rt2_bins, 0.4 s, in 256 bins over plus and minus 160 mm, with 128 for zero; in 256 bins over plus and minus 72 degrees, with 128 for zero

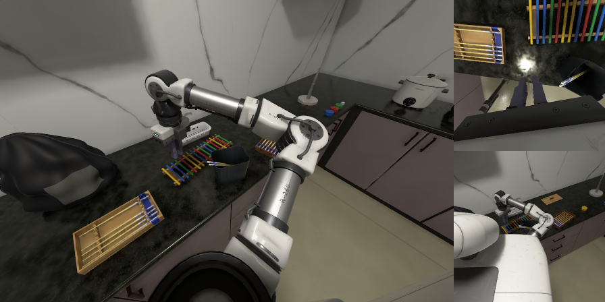R 661 59 1115, -4 7 -100, 71 -70 -8, 14. Base. Head -14 43. Camera 251 -20 1478, 71 -17 -68, -24 -97 0

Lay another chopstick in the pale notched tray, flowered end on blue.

0 139 83 137 130 130 193 223 128 128 128 128 128
